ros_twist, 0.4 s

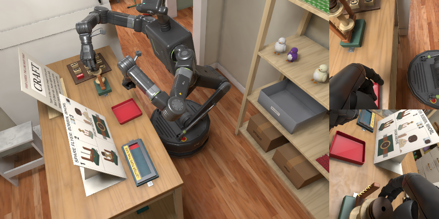R 498 -97 992, -1 0 -100, 45 89 -1, 35, tips 14 22 124, 24 72 125, 6 71 125, -10 40 63, -21 39 57. L 340 164 948, -40 23 -89, -37 85 38, 52, tips 15 -1 125, 15 -92 126, 6 -44 74, -10 -41 66, -21 -39 59. Base. Camera 631 1116 1852, -27 -60 -75, -87 49 -8

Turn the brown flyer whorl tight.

right_twist: {linear: {x: -0.004, y: 0.000, z: 0.002}, angular: {x: 0.00, y: 0.01, z: -1.86}}
right_gripper: {position: 0.020}
right_thumb: {thumb_x: -0.002, thumb_y: -0.027, thumb_z: 0.015}
right_index: {index_x: 0.002, index_y: 0.014, index_z: 0.006}
right_middle: {middle_x: 0.001, middle_y: 0.013, middle_z: 0.008}
right_ring: {ring_x: 0.000, ring_y: 0.000, ring_z: -0.008}
right_little: {little_x: -0.001, little_y: 0.000, little_z: -0.004}
left_twist: {linear: {x: 0.000, y: 0.000, z: 0.000}, angular: {x: 0.00, y: 0.00, z: 0.00}}
left_gripper: {position: 0.052}
left_thumb: {thumb_x: 0.000, thumb_y: 0.000, thumb_z: 0.000}
left_index: {index_x: 0.000, index_y: 0.000, index_z: 0.000}
left_middle: {middle_x: 0.000, middle_y: 0.000, middle_z: 0.000}
left_ring: {ring_x: 0.000, ring_y: 0.000, ring_z: 0.000}
left_little: {little_x: 0.000, little_y: 0.000, little_z: 0.000}
cmd_vel: {linear: {x: 0.000, y: 0.000}, angular: {z: 0.000}}
